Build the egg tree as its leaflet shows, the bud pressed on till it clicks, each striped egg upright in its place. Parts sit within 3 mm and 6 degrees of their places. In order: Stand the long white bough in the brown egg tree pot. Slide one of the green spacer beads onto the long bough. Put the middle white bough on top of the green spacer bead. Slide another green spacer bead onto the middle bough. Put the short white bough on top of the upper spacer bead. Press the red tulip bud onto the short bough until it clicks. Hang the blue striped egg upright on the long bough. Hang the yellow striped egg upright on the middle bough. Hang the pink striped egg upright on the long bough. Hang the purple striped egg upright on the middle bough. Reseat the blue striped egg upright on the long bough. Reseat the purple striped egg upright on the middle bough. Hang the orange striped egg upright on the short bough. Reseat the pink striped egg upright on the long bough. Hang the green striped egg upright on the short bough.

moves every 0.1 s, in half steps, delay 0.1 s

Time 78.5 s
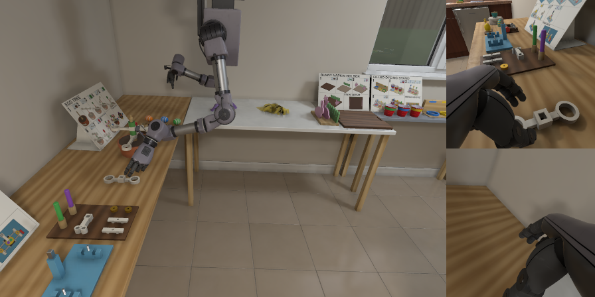C529 R412629724489599505462491592096t515488623i526605624m505606625r484606622l460602603e503614692 L402665499447585501502500600046t515484624i523422626m505422625r489460566l473462559e507610536

hold
hold
L489508499
L477518497
L467528494
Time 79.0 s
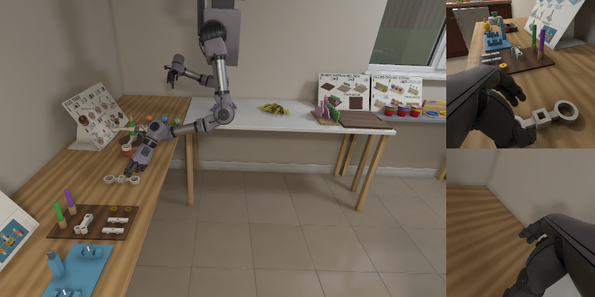C529 R412629724489599505462491592096t515488623i526605624m505606625r484606622l460602603e503614692 L400667499447585501502500600046t515484624i523422626m505422625r489460566l473462559e506610537

L463534493
L468536497
L475530501
L487520500
L492514498
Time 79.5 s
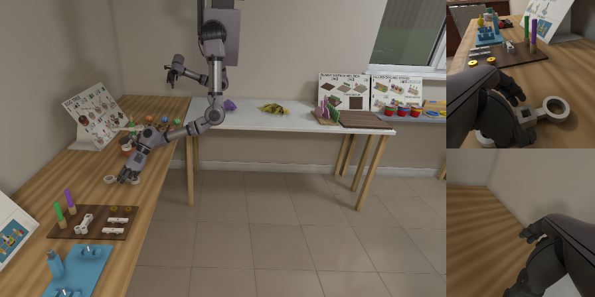C529 R412629724489599505462491592096t515488623i526605624m505606625r484606622l460602603e503614692 L392675499447585501502500600046t515484624i523422626m505422625r489460566l473462559e495613540

hold
hold
hold
Lt500496500i500505500m500504500
Lt500495500i499506500m500505500
Lt500495500i499506500m500505500
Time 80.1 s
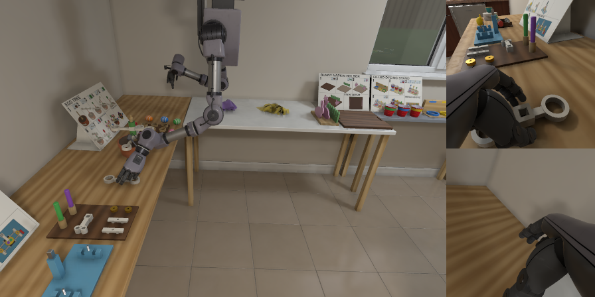C529 R412629724489599505462491592096t515488623i526605624m505606625r484606622l460602603e503614692 L392676498447585501502500600042t515482625i523425626m505424625r489460566l473462559e494613541

Lt500495500i499507500m500505500
Lt500496500i499507500m500505500
Lt500496500i499507500m500505500
Lt500495500i499507499m500505500
Lt500495500i500503499m500505500
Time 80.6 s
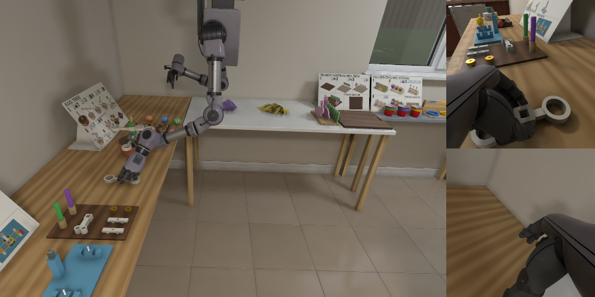C529 R412629724489599505462491592096t515488623i526605624m505606625r484606622l460602603e503614692 L392676498447585501502500600027t515476625i522435626m505432625r489460566l473462559e494613541

Lt500500499m500505500
Lt500497499i500503499m500501499
Lt501489497i499507498m500503498r500500499l500500499
Lt502481495i499509497m500506497r500500497l500500497
Lt502477494i499512497m500509497
Lr500500497l500500498
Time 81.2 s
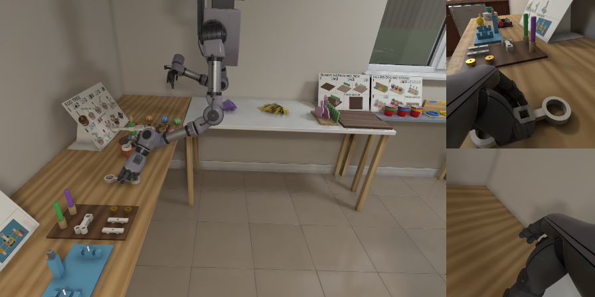C529 R412629724489599505462491592096t515488623i526605624m505606625r484606622l460602603e503614692 L392676498447585501502500600024t515474624i522436625m505435625r489460565l473462558e494613541

Lr500500497l500500498
Li499512496m500509496l500500498
Lr500500497l500500498
hold
Lt503479494r500499497l500499498
L500496500
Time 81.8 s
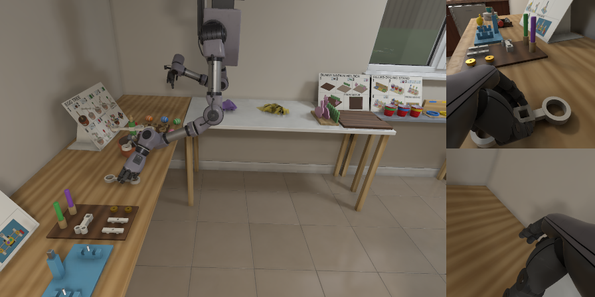C529 R412629724489599505462491592096t515488623i526605624m505606625r484606622l460602603e503614692 L392676498447585501502500600023t514474624i522436626m505436625r489460559l473462554e494613541

L500488500
L502474501r500499499l500499498
L504456502
L504438509500506500500
L502422519500516500500r500499499l500499500
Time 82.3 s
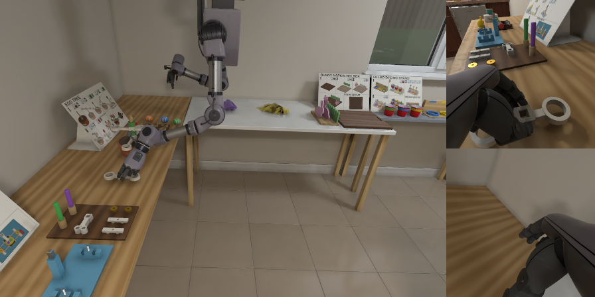C529 R412629724489599505462491592096t515488623i526605624m505606625r484606622l460602603e503614692 L392671499447585501501500600023t515474624i522436626m505436625r488458557l472461551e496612540

L498418530500524500500
L497414541500532500500
L496416547500536500500
L495422549500538500500
L493426550500538500500
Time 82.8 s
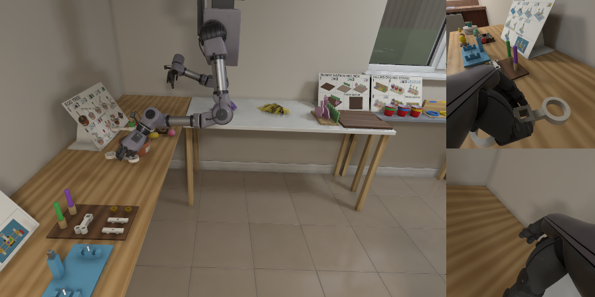C529 R412629724489599505462491592096t515488623i526605624m505606625r484606622l460602603e503614692 L392649508448585513524500597023t515474624i522436626m505436625r488457556l472460551e505609533

L492428552500540500500
L494438551501540498500
L493442553503540499500
L492446552502540501500
L493454550500540500500
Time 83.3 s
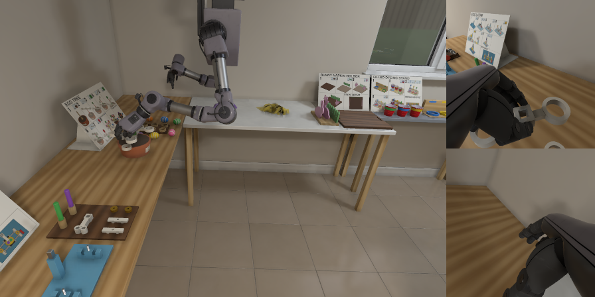C529 R412629724489599505462491592096t515488623i526605624m505606625r484606622l460602603e503614692 L391631523457585530557500582023t515474624i522436626m505436625r488457556l472460551e507604525

L493458553500540500500
L492464552502540501500
L492470552502540501500
L492474552500540500500
L491480554501538498500
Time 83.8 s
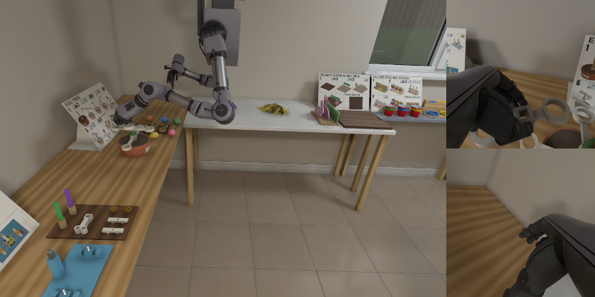C529 R412629724489599505462491592096t515488623i526605624m505606625r484606622l460602603e502614692 L389621537470585543582501557023t515474624i522436626m505436625r488457556l472460551e504601518

L491484554503538499500
L491490554502540501500
L492498552500540500500
L490504551500538500500
L492506547500534500500
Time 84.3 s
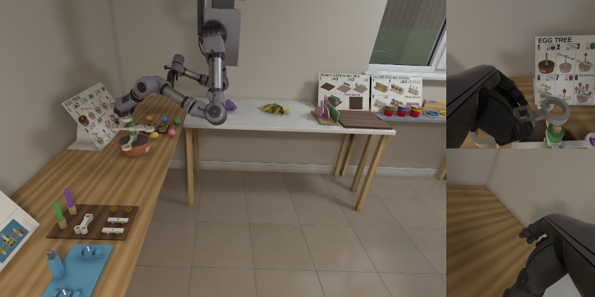C529 R412629723489599505462491592096t515488623i526605624m505606625r484606622l460602603e502614692 L388617552487585551597500524023t515474624i522436626m505436625r488457556l472460551e495604521

L494506539501530498500
L496506529501522498500
L497504519500514500500
hold
hold
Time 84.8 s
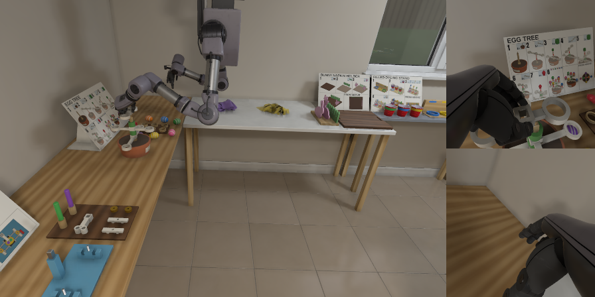C529 R412629724489599505462491592096t515488623i526605624m505606625r484606622l460602603e502614692 L387619561500585553600500500023t515474624i522436626m505436625r488457556l472460551e488608528

L498500499
hold
hold
L500502509503498499500
L498506517t504479494i499512496m500508497
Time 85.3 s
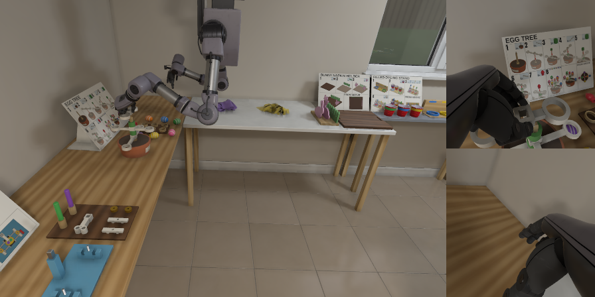C529 R412629724489599505462491592096t515488623i526605624m505606625r484606622l460602603e503614692 L387619561500585553600500500023t515474624i522436626m505436625r488457556l472460551e487608529

L497510523504498500500
L497514523504496500500
L501518516
L500518509
L499518502
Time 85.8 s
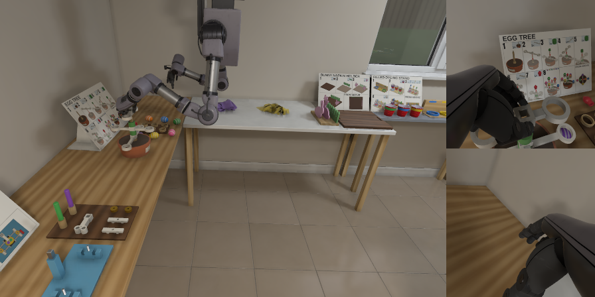C529 R412629724489599505462491592096t515488623i526605624m505606625r484606622l460602603e503614692 L386622567499583555600500502023t516474624i522436626m505436625r488457556l472460551e488612538

L500518500
L500518500
L500518500
L500518500
L502518501
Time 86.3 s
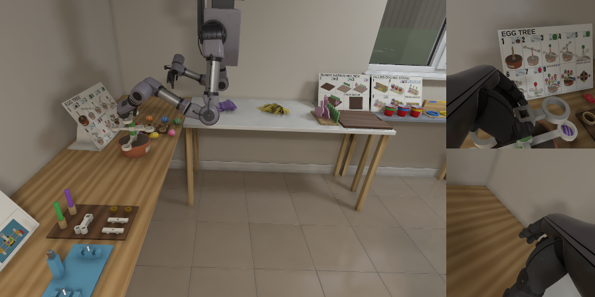C529 R412629724489599505462491592096t515488623i526605624m505606625r484606622l460602603e503614692 L386627567499583555600500502023t516474624i522436626m505436625r488457556l472460551e489613540

L502522501t501478494
L500516500
L500514500
L499510502
hold
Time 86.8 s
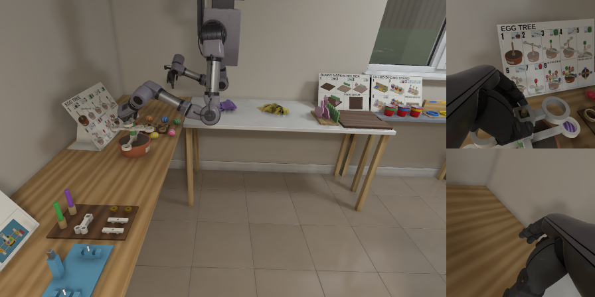C529 R412629724489599505462491592096t515488623i526605624m505606625r484606622l460602603e503614692 L386631567499583555600499502023t515474625i522436626m505436625r488457556l472460551e490613541

hold
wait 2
Rr501492501l500499501
Rr503462496l504480506
Rr505438470l511449497
Rr504448450l512439470
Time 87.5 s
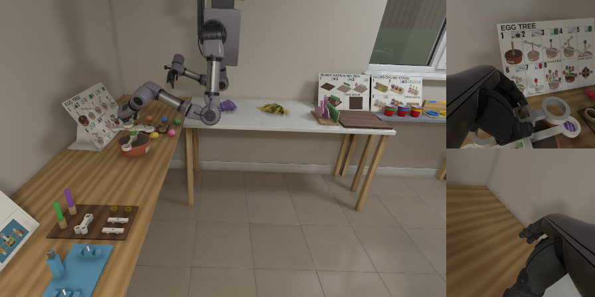C529 R412629724489599505462491592096t515488623i526605624m505606625r485592623l462596606e503614692 L386632567499583555600499502023t515474625i522437626m505436625r488457556l472460551e490613542

Rr501474455l507461452
Rr500496474l502487464
Rr500500491
Rr500501496l500500495
Rl500501497 Lt501489498i500506499m500504499
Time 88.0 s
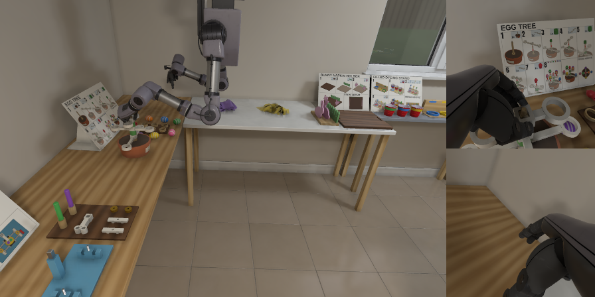C529 R412629724489599505462491592096t515488623i526605624m505606625r489540568l473537563e503614692 L386632567499583555600499502023t515474625i522437626m505436625r488457556l472460551e490613542

Rr500500499 Lt501500500i500501500m500501500
Lt500501500i500499500m500499500
L502502501
Lt500500499i500499500m500499500
Li500499500m500499500
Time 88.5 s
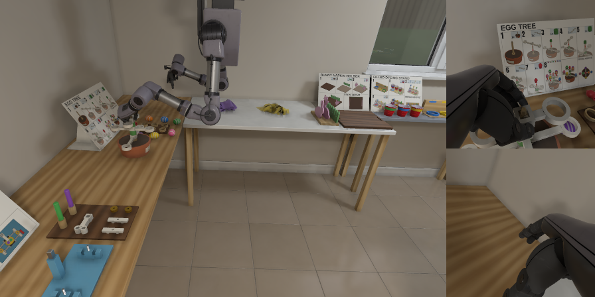C529 R412629724489599505462491592096t515488623i526605624m505606625r489540566l473538560e503614692 L386632567499583555600500502027t515476625i522435626m505434625r488457556l472460551e490613542

Lt500504500i501495500m500495500
Lt500508500i501490500m500491500r500502505l500502504
Lt500505500i501492500m500493500r500501505l501502505
Lt500502500r500501505l501502506
Lt500499500m500499500r500501505l500501504
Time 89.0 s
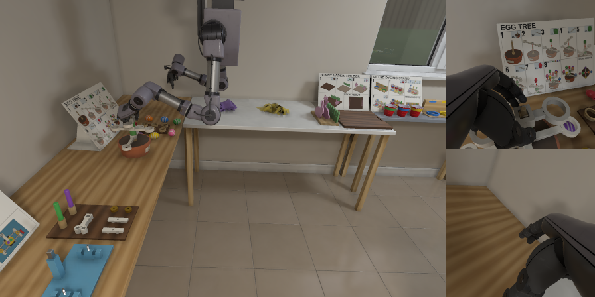C529 R412629724489599505462491592096t515488623i526605624m505606625r489540566l473538560e503614692 L386632567499583555600499502041t515482624i523426626m505426625r488459560l473462555e490613542

Lr500501505l500500503
L499496497t500499500
L498490495l500500501
L500478487
L500466478
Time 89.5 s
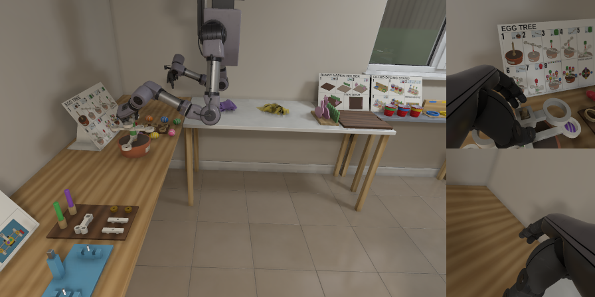C529 R412629724489599505462491592096t515488623i526605624m505606625r489540566l473538560e503614692 L386630566499583555600499502041t515481624i523425626m505426625r489460566l473462559e490613541

L501458467497496501500
L502452461494490504500
L504460457489484508500
L502470456486480511500
L504480457483476512500
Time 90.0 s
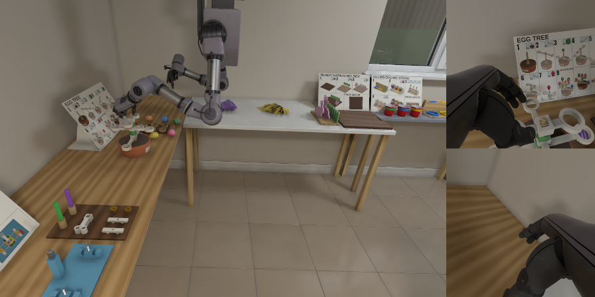C529 R412629723488599505462491592096t515488623i526605624m505606625r489540566l473538560e503614692 L386620556491586550599504511041t515481624i523425626m505426625r489460566l473462559e491608527

L504482457481474515500
L504486457481472515500
L504486457479470514500
L503488459479470514500
L503488459478472516500
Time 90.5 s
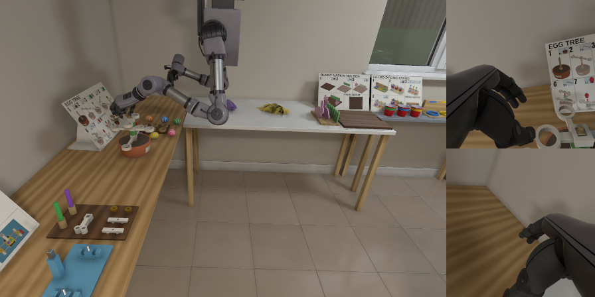C529 R412629724488599505462491592096t515488623i526605624m505606625r489540566l473538560e503614692 L386615544470591529592520533041t515481624i523425626m505426625r489460566l473462559e499608529

L502488456478472516500
L501488458479472514500
L503488459479472514500
L503488459479470514500
L502490456479470514500
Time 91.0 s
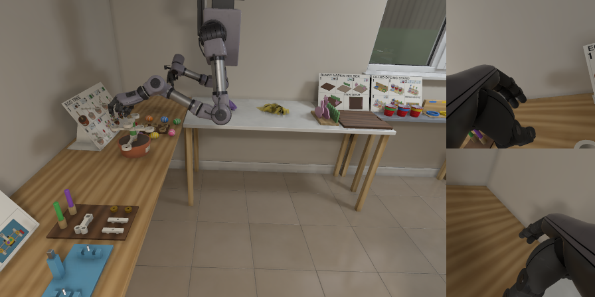C529 R412629724488599505462491592096t515488623i526605624m505606625r489540566l473538560e503614692 L387611531453588503578539549041t515481624i523425626m505426625r489460566l473462559e503611539

L499488457478470516500
L501490458478472516500
L500490464482474513500
L500492469484478510500
L498494477487484507500
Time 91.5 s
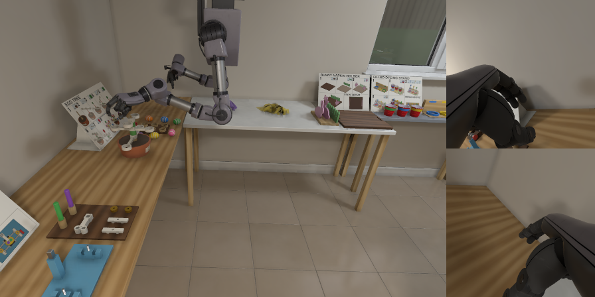C529 R412629724489599505462491592096t515488623i526605624m505606625r489540566l473538560e503614692 L387608520445580475558558558041t515481624i523425626m505426625r489460566l473462559e504613544

L498496486493490505500
hold
L501500498
hold
hold
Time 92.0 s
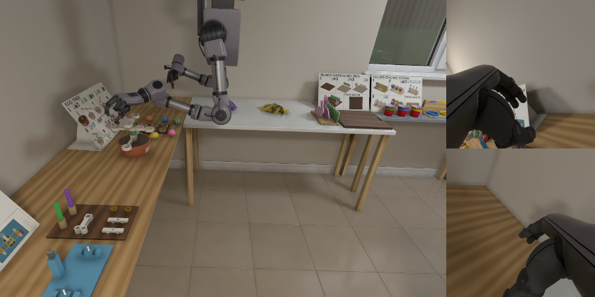C529 R412629724489599505462491592096t515488623i526605624m505606625r489540566l473538560e503614692 L386607517445577468552562558041t515481624i523425626m505426625r489460566l473462559e503613545

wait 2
B499499506
B496497516
B493495528
L502502501 B491493539
B490490550
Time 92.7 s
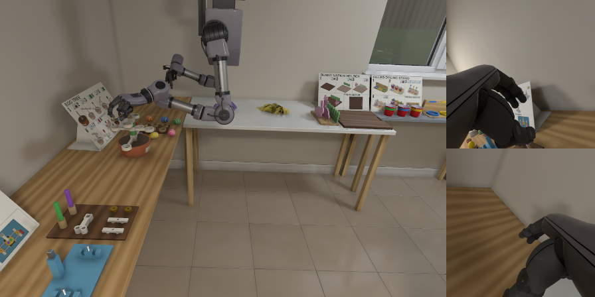C529 R409629721488599504458491590096t515488623i526605624m505606625r489540566l473538560e501614693 L392607513446577466550562561041t515481624i523425626m505426625r489460566l473462559e508613546

B488489558
B486488565
B485486572
B484485578
B483484580
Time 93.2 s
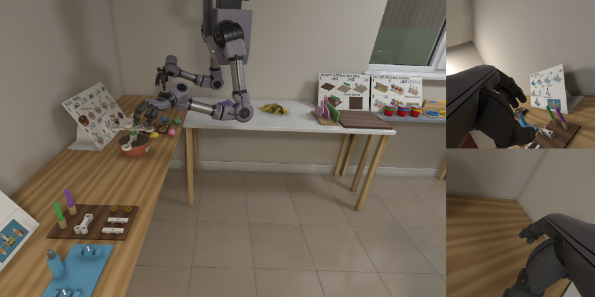C529 R396629704488599502439491579096t515488623i526605624m505606625r489540566l473538560e491614698 L425607498455577455536562570041t515481624i523425626m505426625r489460566l473462559e531613555

B483484581
B484485579
B484485578
B485486571
B486487567
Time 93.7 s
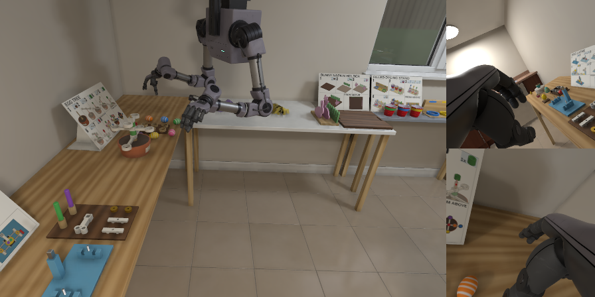C529 R384629679488599498419491558096t515488623i526605624m505606625r489540566l473538560e478614700 L472607490470577444514562577041t515481624i523425626m505426625r489460566l473462559e557613575

B488489559
B489491550
B491493539
B494495527
B497497516
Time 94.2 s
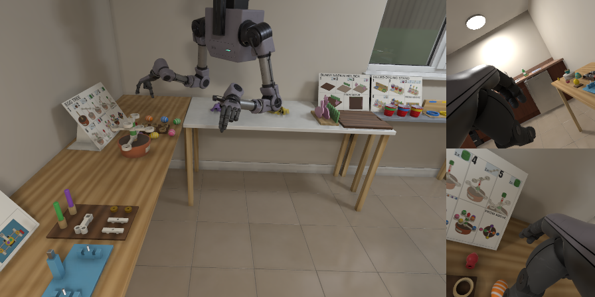C529 R381629660488599496409491540096t515488623i526605624m505606625r489540566l473538560e468614700 L505607493482577439498562579041t515481624i523425626m505426625r489460566l473462559e571613594

hold
hold
hold
hold
hold
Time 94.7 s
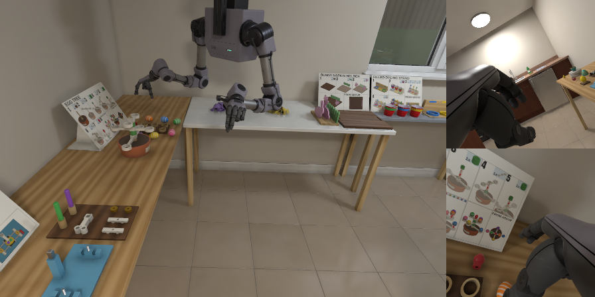C529 R380629658488599495408491538096t515488623i526605624m505606625r489540566l473538560e467614700 L510607494484577438496562578041t515481624i523425626m505426625r489460566l473462559e572613596

R497504492500494500500t500503501i500498501m500497500
R495508484497488501500t500506501i499494501m500494500
R491514473497478501500t500509501i499491501m500491500
R489518468497472501500t500510500i499490500m500490500
R487522464495466502500t500510500i499491500m500489500
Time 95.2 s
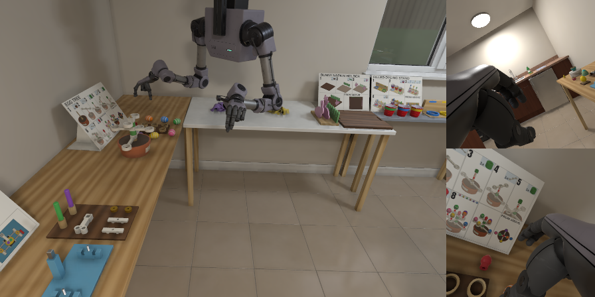C529 R379631653489599493404491527087t515496624i525597626m505599625r489540566l473538560e467614700 L510607494484577438496562578041t515481624i523425626m505426625r489460566l473462559e572613596

R484524465495464502500t500510500i499490500m500489500
R483524467495462502500t500510500i499490500m500489500
R484522470494462504500t500506500i499490500m500494500
R484524474494462504500t500505500i500496500m500495500
R482524478495464502500t500504500i500497500m500496500
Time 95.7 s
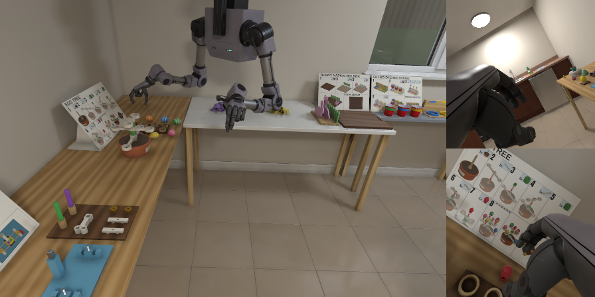C529 R375637644491598485401490494058t515509624i524581626m505584625r489540566l473538560e464613705 L510607494484577438496562578041t515481624i523425626m505426625r489460566l473462559e572613596

R480526481495462502500t500502500m500499500
R480524486495462502500t500510499i500494499m500496499r500500498l500500498
R482526491495462502500t500502500i500499500m500499500r500500499l500500499
R481524493495462502500t500505500i500498500m500496500
R479524496495462502500t500497500i500503500m500501500r500500501l500500501
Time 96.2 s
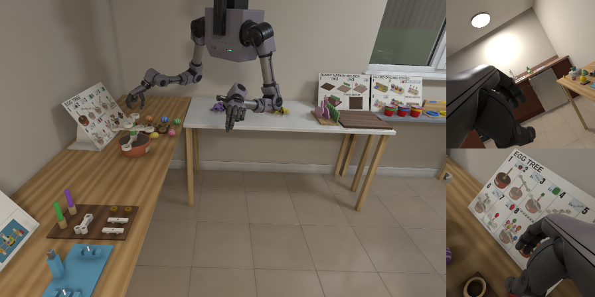C529 R370644640496598479409488461047t515516624i523578625m505579625r489540565l473538559e455608714 L510607494484577438496562578041t515481624i523425626m505426625r489460566l473462559e572613596

R479524501495462502500i500502500m500501500
R479524505495462502500t500497500
R479524510495462502500
R478522512495464502500
R479522514496466500500
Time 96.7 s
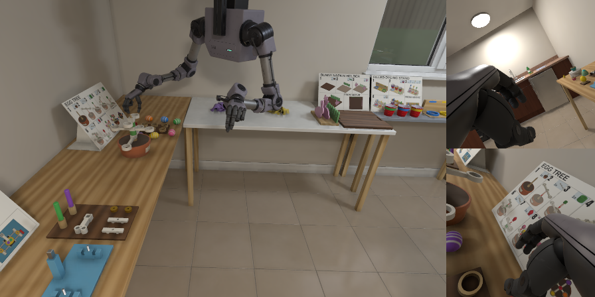C529 R365651640502597475428484433051t515514624i523580625m505580625r489540566l473538560e444601723 L510607494484577438496562578041t515481624i523425626m505426625r489460566l473462559e572613596

R480520517496468500500
R478520520495468502500
R479520523496468503500
R480520526497468501500
R479520528496466500500
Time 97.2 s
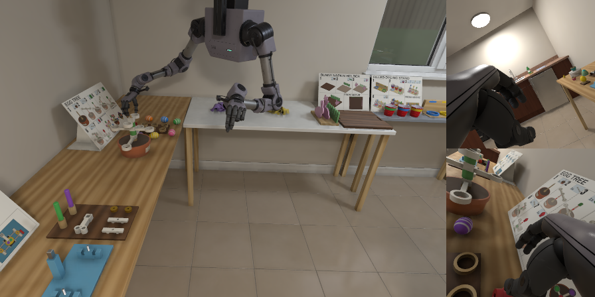C529 R360657645508596473451481415051t515514624i523580625m505580625r489540566l473538560e431594725 L510607494484577438496562578041t515481624i523425626m505426625r489460566l473462559e572613596

R477520531496466500500
R478520534495466502500
R482518531496470503500
R485514526497476501500
R491510518498482499500
